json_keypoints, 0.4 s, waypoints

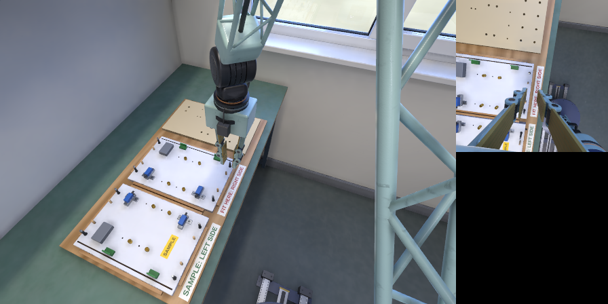R 472 404 158, -1 1 -100, 0 -100 -1, 30. Camera 51 239 750, 59 24 -78, 38 -93 0
{"arm": {"points": [473.4, 402.6, 277.5, 472.3, 428.8, 157.8, 472.2, 378.7, 157.3]}}

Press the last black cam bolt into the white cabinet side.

{"arm": {"points": [476.4, 402.8, 278.0, 477.0, 428.4, 158.1, 476.8, 378.3, 157.9]}}
